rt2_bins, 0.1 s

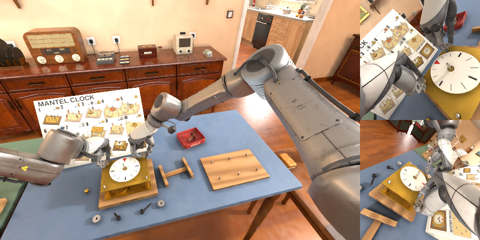R 636 -16 97, 0 2 -100, -3 100 2, 7, tips 16 34 134, 18 67 135, 7 47 71, -11 44 63. L 641 128 98, 3 1 -100, -90 43 -2, 7, tips 16 -34 134, 17 -69 135, 7 -47 72, -11 -44 63. Base. Camera 139 -23 638, 76 -23 -61, -28 -96 0

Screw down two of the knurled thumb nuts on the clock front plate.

0 128 128 128 129 128 85 255 128 128 128 128 128 128 128 128 127 128 128 128 128 128 128 128 128 86 255 128 127 128 128 128 128 128 128 127 128 128 128 128 128 128
